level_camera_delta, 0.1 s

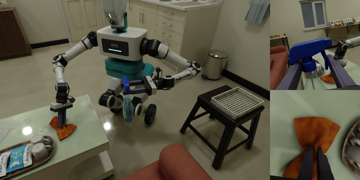R -494 797 712, -12 92 -37, -48 -38 -79, 9. L -70 504 707, -98 0 -22, -22 0 98, 61. Base. Camera 822, -1 59 81, 100 2 0

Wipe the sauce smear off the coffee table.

R442505512502500506497 L500499500500500500497 B500500500
